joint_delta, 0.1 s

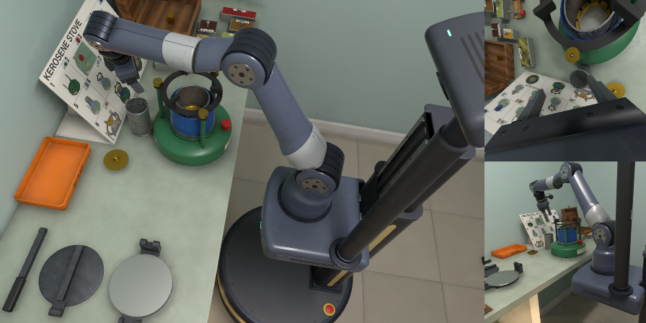R joints 10 43 50 -22 88 -35, 594 -184 249, -8 -37 -93, -44 84 -30, 85. Torso joints 458. Base. Camera 266 554 1035, 0 -54 -84, -99 -13 9

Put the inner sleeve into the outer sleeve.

R485521492467498256505 B500500500
